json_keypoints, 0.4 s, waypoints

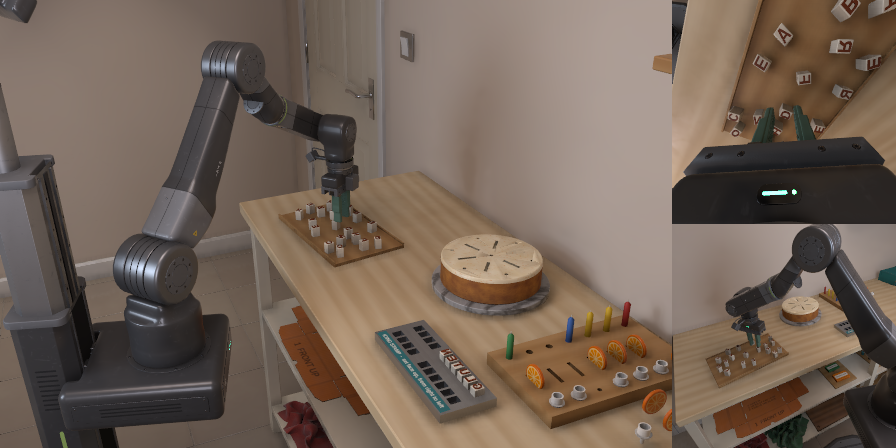R 445 447 73, 0 -1 -100, 57 82 -1, 27. Base. Camera 340 -1179 802, 5 91 -42, 100 -7 -4
{"arm": {"points": [445.7, 447.9, 192.6, 431.8, 428.0, 72.8, 458.8, 466.5, 72.5]}, "base": [0.0, 0.0, 0.000]}

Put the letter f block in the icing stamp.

{"arm": {"points": [431.6, 498.4, 181.7, 418.9, 478.6, 61.7, 444.6, 518.1, 61.7]}}
